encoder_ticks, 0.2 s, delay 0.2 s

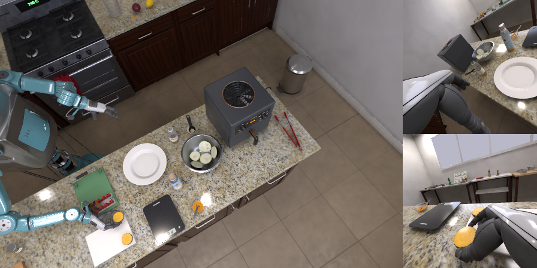R joints 11 60 -28 85 -5 -30 144, 538 -508 42, 74 30 -60, 38 -92 0, 36, tips 15 11 124, 15 81 126, 6 43 71. L joints 74 -6 -42 77 18 -106 45, 561 -15 299, 0 0 -100, -100 0 0, 96, tips 15 12 123, 21 -106 124, 4 -106 125. Torso joints 418. Base. Camera 1086 -737 1418, -2 43 -90, 99 -12 -8
2174,2733,1724,3019,1986,1709,3688,36,15,11,124,15,81,126,6,43,71,2890,1974,1567,2928,2258,837,2559,96,15,12,123,21,-106,124,4,-106,125,418,0,0,2048

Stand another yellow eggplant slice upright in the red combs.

2348,2713,1595,3143,2163,1411,3475,32,15,14,124,15,78,126,6,43,71,2888,1975,1567,2928,2258,838,2559,96,15,12,123,21,-106,124,4,-106,125,419,0,0,2048
